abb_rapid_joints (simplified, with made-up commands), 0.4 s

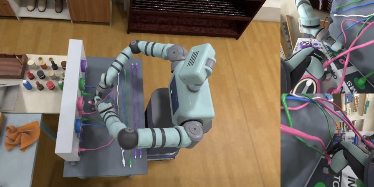R joints 53 43 -68 87 70 -31 -37, 549 -92 64, 57 -1 -82, 3 100 0, 4, tips 14 27 90, 15 49 91, 5 38 53. L joints 105 31 -118 92 27 -17 53, 544 -29 176, 58 3 -82, -4 100 1, 3, tips 15 -28 90, 17 -49 91, 5 -38 53. Torso joints 311. Base. Camera 414 456 1382, -13 -42 -90, -99 4 12
T_ROB_R: MoveAbsJ [53.1,43.2,-67.7,86.6,69.6,-31.0,-37.3], v10, fine, tool0;
T_ROB_R: g_MoveTo 3.9;
T_ROB_R: Set_thumb [13.9,26.9,89.9];
T_ROB_R: Set_index [15.3,49.2,91.3];
T_ROB_R: Set_middle [5.2,37.6,53.1];
T_ROB_L: MoveAbsJ [105.4,31.5,-118.4,92.1,27.0,-16.9,52.9], v10, fine, tool0;
T_ROB_L: g_MoveTo 3.3;
T_ROB_L: Set_thumb [14.7,-27.7,89.8];
T_ROB_L: Set_index [16.7,-49.3,91.1];
T_ROB_L: Set_middle [5.4,-37.8,52.9];
Set_torso [310.9];
Set_base [0.0,0.0,0.0];

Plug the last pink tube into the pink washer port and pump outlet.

T_ROB_R: MoveAbsJ [56.4,39.0,-71.4,76.6,80.4,-26.2,-50.9], v100, fine, tool0;
T_ROB_R: g_MoveTo 0.0;
T_ROB_R: Set_thumb [15.9,36.9,86.0];
T_ROB_R: Set_index [17.6,39.2,86.3];
T_ROB_R: Set_middle [5.2,37.6,52.1];
T_ROB_L: MoveAbsJ [103.9,28.2,-120.0,82.7,25.1,-7.9,49.5], v100, fine, tool0;
T_ROB_L: g_MoveTo 0.0;
T_ROB_L: Set_thumb [16.6,-38.0,85.6];
T_ROB_L: Set_index [17.4,-39.3,85.8];
T_ROB_L: Set_middle [5.4,-37.8,52.8];
Set_base [0.1,0.0,0.0];
